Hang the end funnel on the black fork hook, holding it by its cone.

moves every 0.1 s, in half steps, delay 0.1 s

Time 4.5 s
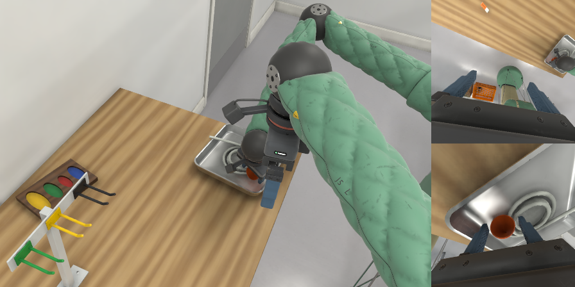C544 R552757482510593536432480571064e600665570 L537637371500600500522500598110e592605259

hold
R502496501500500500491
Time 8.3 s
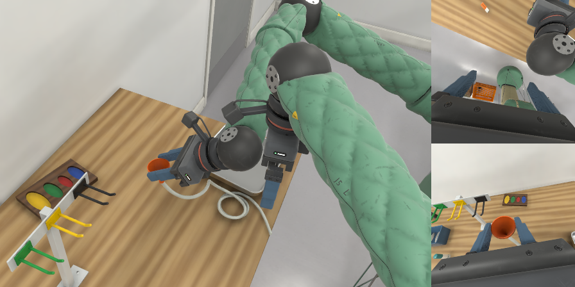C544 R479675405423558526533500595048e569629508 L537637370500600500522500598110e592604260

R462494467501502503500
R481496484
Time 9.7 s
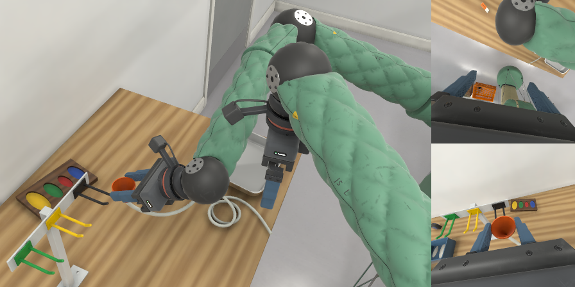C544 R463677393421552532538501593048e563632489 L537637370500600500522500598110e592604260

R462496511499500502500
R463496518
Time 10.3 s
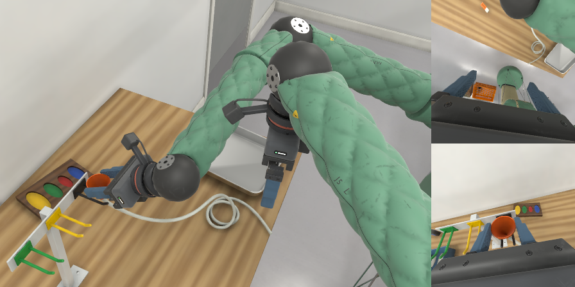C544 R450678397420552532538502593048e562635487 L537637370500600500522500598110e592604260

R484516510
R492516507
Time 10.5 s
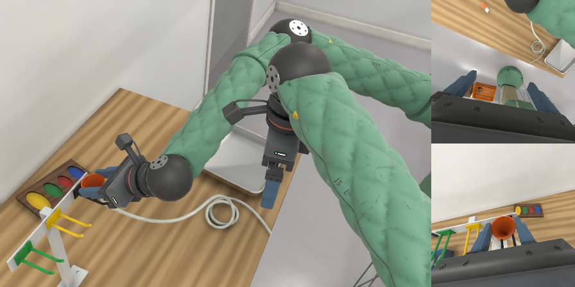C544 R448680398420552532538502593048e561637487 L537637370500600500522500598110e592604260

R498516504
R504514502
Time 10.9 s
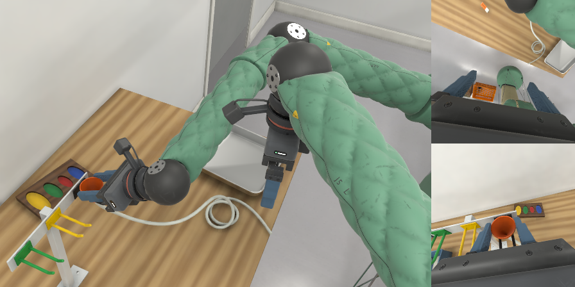C544 R447683398420551532538502593048e561638487 L537637371500600500522500598110e592604260

hold
hold
R504504502499500497528
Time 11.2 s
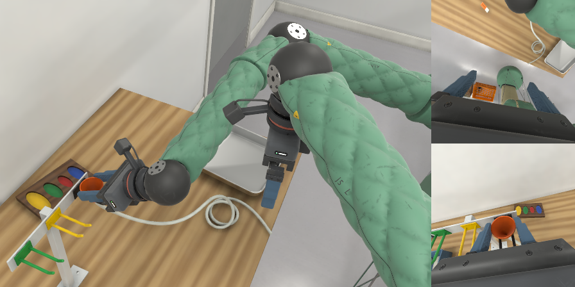C544 R447683398420551532538502593048e561638487 L537637371500600500522500598110e592604260

hold
hold
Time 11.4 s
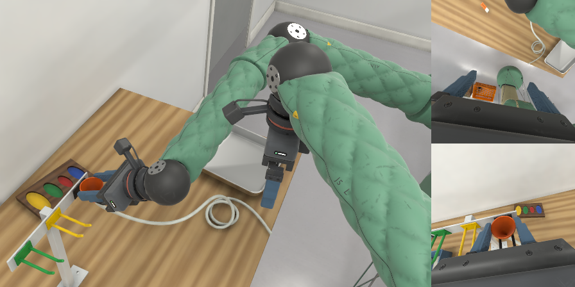C544 R447683398420551532538502593054e561639487 L537637371500600500522500598110e592604260

R504498502500500500500
hold
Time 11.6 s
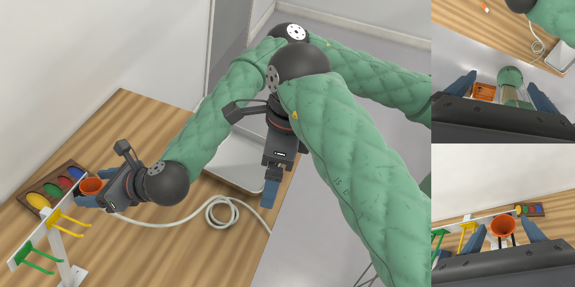C544 R447684398420552532538502593076e561639487 L537637371500600500522500598110e592604260

R514488498
R530480492
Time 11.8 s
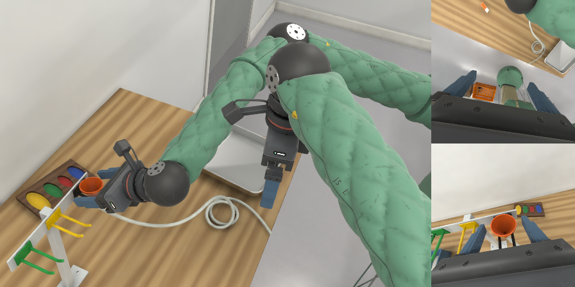C544 R448684398420551532538502593076e561638487 L537637371500600500522500598110e592604260

R547472484
R558466479
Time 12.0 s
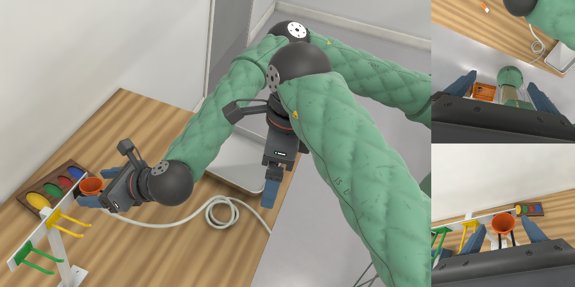C544 R452682397420551532538502593076e562636488 L537637371500600500522500598110e592604260

R565468473e503492495
R570478473e500498491
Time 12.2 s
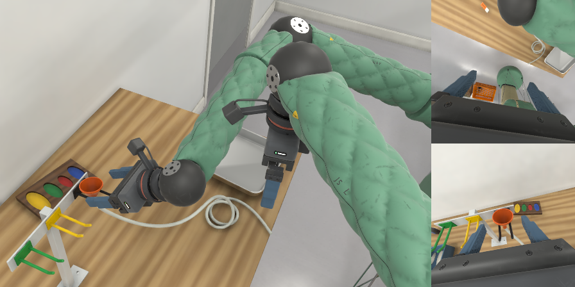C544 R458678394420551531538502593076e562633488 L537637371500600500522500598110e592604260

R567484474
R562486476
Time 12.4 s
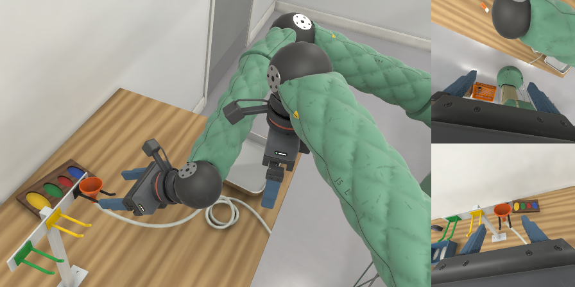C544 R466676391420551531538502593076e563631488 L537637370500600500522500598110e592604260

R554492479
R543494484
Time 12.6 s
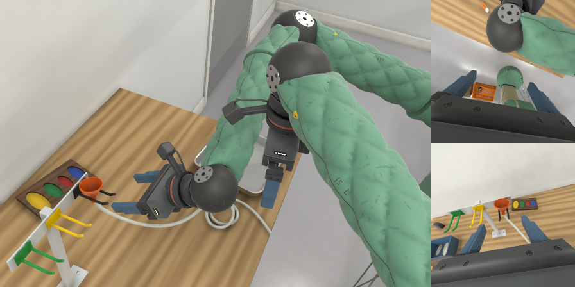C544 R472675389420551531538502593076e564630488 L537637371500600500522500598110e592604260

R526494492
R510496498
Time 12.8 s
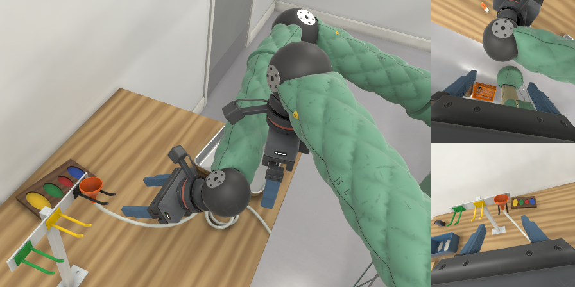C544 R476675387420551531538502593076e564629487 L537637371500600500522500598110e592604260

hold
hold
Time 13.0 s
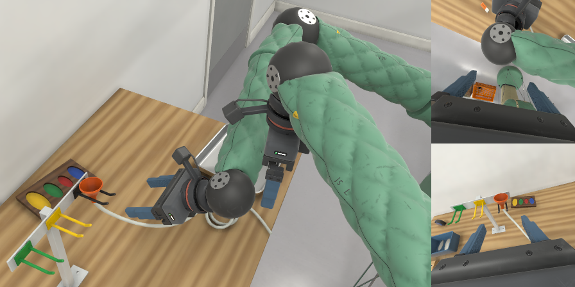C544 R476675387420551532538502593076e564629487 L537637371500600500522500598110e592604260

hold
hold
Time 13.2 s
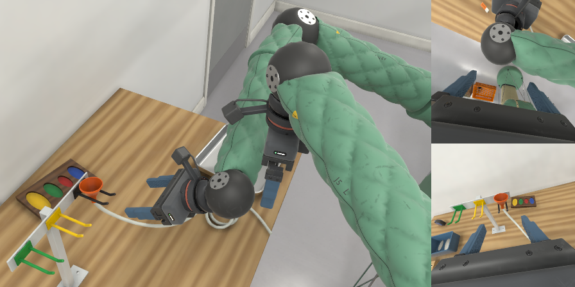C544 R476675387420551532538502593076e564629487 L537637371500600500522500598110e592604260

hold
hold
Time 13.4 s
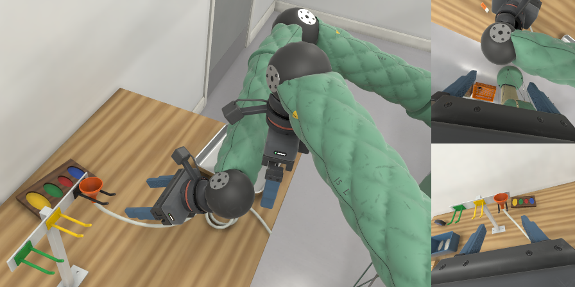C544 R476675387420551532538502593076e564629487 L537637371500600500522500598110e592604260

hold
hold
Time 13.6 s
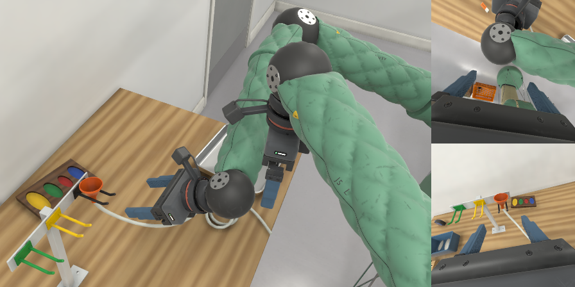C544 R476675387420551532538502593076e564629487 L537637371500600500522500598110e592604260

hold
hold
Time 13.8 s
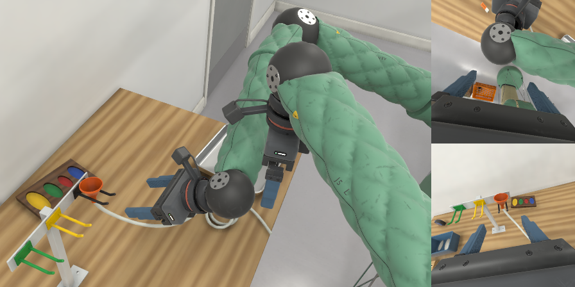C544 R476675387420551532538502593076e564629487 L537637371500600500522500598110e592604260

done
